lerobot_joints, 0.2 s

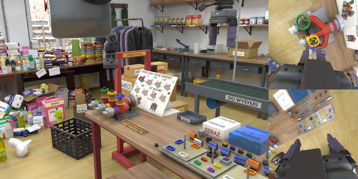R joints 115 15 -113 86 -76 26 160, 528 -78 531, 0 0 -100, 0 -100 0, 94. L joints -60 101 8 71 -40 20 156, 288 715 257, 0 0 -100, 93 -37 0, 29. Torso joints 734. Base. Camera -109 -877 606, 32 91 -25, 94 -34 -2
{"right_j1.pos": 115.5, "right_j2.pos": 14.6, "right_j3.pos": -112.8, "right_j4.pos": 86.1, "right_j5.pos": -75.9, "right_j6.pos": 25.7, "right_j7.pos": 159.8, "right_grip.pos": 100, "left_j1.pos": -60.4, "left_j2.pos": 100.6, "left_j3.pos": 8.2, "left_j4.pos": 71.5, "left_j5.pos": -40.1, "left_j6.pos": 19.7, "left_j7.pos": 155.9, "left_grip.pos": 30, "t1.pos": 733.7, "forward.pos": 0.0, "left.pos": 0.0, "turn_left.pos": 0.0}

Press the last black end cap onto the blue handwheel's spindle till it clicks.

{"right_j1.pos": 115.6, "right_j2.pos": 14.6, "right_j3.pos": -112.7, "right_j4.pos": 86.1, "right_j5.pos": -75.9, "right_j6.pos": 25.7, "right_j7.pos": 159.8, "right_grip.pos": 100, "left_j1.pos": -60.0, "left_j2.pos": 100.5, "left_j3.pos": 8.1, "left_j4.pos": 71.5, "left_j5.pos": -40.3, "left_j6.pos": 19.6, "left_j7.pos": 155.7, "left_grip.pos": 30, "t1.pos": 733.5, "forward.pos": 0.1, "left.pos": 0.1, "turn_left.pos": 0.0}
